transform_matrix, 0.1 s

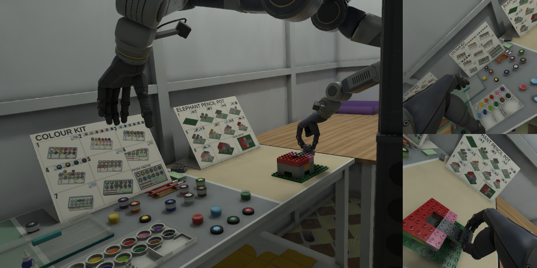R 186 -338 93, 0 2 -100, 95 -31 -1, 26, tips 15 25 124, 24 66 126, 6 66 125, -10 43 56, -22 42 51. L 363 400 330, 0 0 -100, -95 30 0, 96, tips 15 12 123, 21 -106 124, 4 -106 125, -13 -107 122, -28 -104 102. Base. Camera -95 856 422, 53 -82 -21, -85 -52 -9
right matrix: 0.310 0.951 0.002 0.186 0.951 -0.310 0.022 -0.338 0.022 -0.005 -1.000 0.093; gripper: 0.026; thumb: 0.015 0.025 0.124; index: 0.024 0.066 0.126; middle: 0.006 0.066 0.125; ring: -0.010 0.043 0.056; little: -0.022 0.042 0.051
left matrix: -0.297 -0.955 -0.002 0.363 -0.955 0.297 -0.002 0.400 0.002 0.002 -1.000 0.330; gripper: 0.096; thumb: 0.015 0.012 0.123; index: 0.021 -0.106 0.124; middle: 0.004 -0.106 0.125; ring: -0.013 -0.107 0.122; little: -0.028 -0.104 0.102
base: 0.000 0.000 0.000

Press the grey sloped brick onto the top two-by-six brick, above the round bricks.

right matrix: 0.310 0.951 0.002 0.185 0.951 -0.310 0.022 -0.338 0.021 -0.005 -1.000 0.090; gripper: 0.011; thumb: 0.018 0.049 0.117; index: 0.022 0.053 0.122; middle: 0.006 0.055 0.121; little: -0.021 0.041 0.051
left matrix: -0.297 -0.955 -0.003 0.362 -0.955 0.297 -0.002 0.400 0.003 0.002 -1.000 0.330
